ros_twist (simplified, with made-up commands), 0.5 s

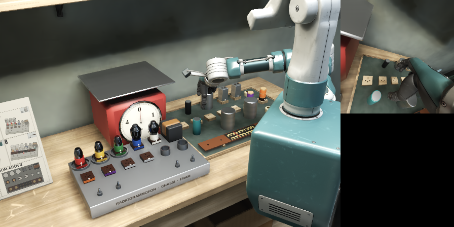R 496 -475 145, 17 -7 -98, 52 -84 15, 72, tips 14 4 124, 24 90 126, 6 90 125, -10 40 66, -22 39 60. Base. Camera -49 640 779, 46 -74 -49, -86 -52 -3

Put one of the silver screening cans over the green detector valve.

twist: {linear: {x: 0.077, y: -0.227, z: -0.007}, angular: {x: -0.05, y: -0.16, z: -0.27}}
gripper: {position: 0.072}
thumb: {thumb_x: 0.000, thumb_y: 0.000, thumb_z: 0.000}
index: {index_x: 0.000, index_y: 0.000, index_z: 0.000}
middle: {middle_x: 0.000, middle_y: 0.000, middle_z: 0.000}
ring: {ring_x: 0.000, ring_y: 0.000, ring_z: 0.000}
little: {little_x: 0.000, little_y: 0.000, little_z: 0.000}
cmd_vel: {linear: {x: 0.000, y: 0.000}, angular: {z: 0.000}}
